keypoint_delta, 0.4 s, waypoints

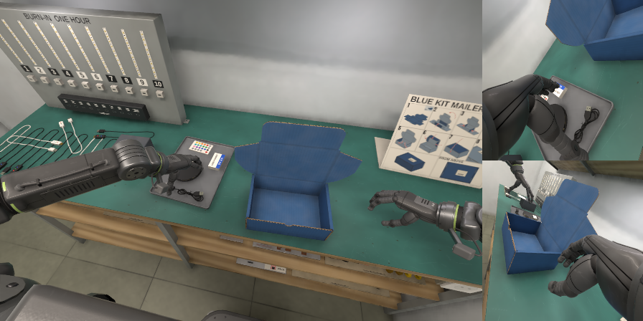R 356 519 252, -40 91 12, -55 -34 76, 34, tips 13 16 105, 18 63 105, 4 63 105, -11 64 102, -23 65 92. L -164 534 371, 1 100 1, -64 2 -77, 81, tips 12 21 97, 18 -99 100, 3 -100 99, -11 -101 96, -24 -97 79. Base. Head 12 50. Camera 1452, 0 77 64, 100 0 0

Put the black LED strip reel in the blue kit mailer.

R500500500502502497497499504t500500500i500500500m500499500r500500500l500500500 L470526595501498501494501495t500510493i500491492m500489492r500491492l498493492 B500500500
